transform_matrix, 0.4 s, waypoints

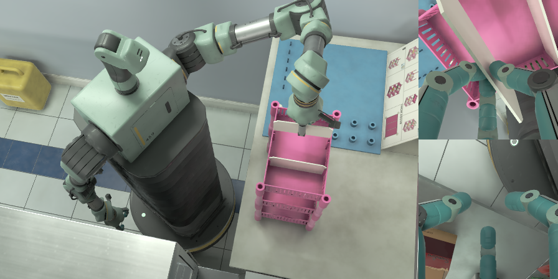R -71 -290 479, -3 7 -100, 89 46 0, 40, tips 0 -28 147, 24 14 147, -24 14 147. L 449 237 1320, 6 3 -100, 48 -88 0, 0, tips 0 10 147, 6 -4 146, -6 -4 146. Base. Camera 657 -257 2428, -32 25 -92, 75 65 -8
right matrix: -0.458 0.889 -0.032 -0.071 0.886 0.459 0.071 -0.290 0.077 0.004 -0.997 0.479; gripper: 0.040; thumb: 0.000 -0.028 0.147; index: 0.024 0.014 0.147; middle: -0.024 0.014 0.147
left matrix: 0.878 0.475 0.061 0.449 0.474 -0.880 0.035 0.237 0.070 -0.002 -0.998 1.320; gripper: 0.000; thumb: 0.000 0.010 0.147; index: 0.006 -0.004 0.146; middle: -0.006 -0.004 0.146
base: 0.000 0.000 0.000

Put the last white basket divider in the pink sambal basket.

right matrix: -0.458 0.889 -0.032 -0.071 0.886 0.459 0.070 -0.290 0.077 0.004 -0.997 0.479
left matrix: 0.878 0.467 0.108 0.448 0.467 -0.884 0.027 0.239 0.108 0.027 -0.994 1.313; thumb: -0.001 -0.001 0.142; index: -0.006 0.003 0.138; middle: 0.005 0.003 0.138
